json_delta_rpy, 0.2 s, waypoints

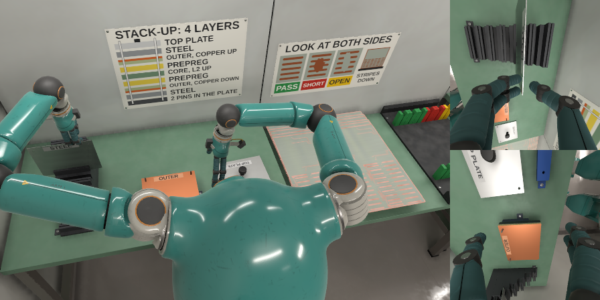R 342 50 185, -1 18 -98, -100 -8 -1, 126, tips 0 -75 146, 12 74 147, -12 74 147. L 427 482 297, 24 2 -97, 97 8 24, 13, tips 0 16 145, 12 -14 146, -12 -14 146. Base. Camera -394 134 1115, 65 -11 -75, -13 -99 3

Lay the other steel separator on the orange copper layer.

{"right": {"position": {"x": -0.2, "y": -0.1, "z": -0.1}, "index": {"index_x": 0.0, "index_y": -0.1, "index_z": 0.0}, "middle": {"middle_x": 0.0, "middle_y": -0.1, "middle_z": 0.0}}, "left": {"position": {"x": -7.6, "y": 59.8, "z": -7.1}, "rotation": {"roll": 0.8, "pitch": -6.1, "yaw": -0.1}, "grip": 0.11, "thumb": {"thumb_x": 0.0, "thumb_y": -0.2, "thumb_z": 0.0}, "index": {"index_x": 0.0, "index_y": -0.3, "index_z": 0.1}, "middle": {"middle_x": 0.0, "middle_y": -0.1, "middle_z": 0.0}}, "base": {"forward": 0.2, "left": 0.2, "turn_left": 0.0}}
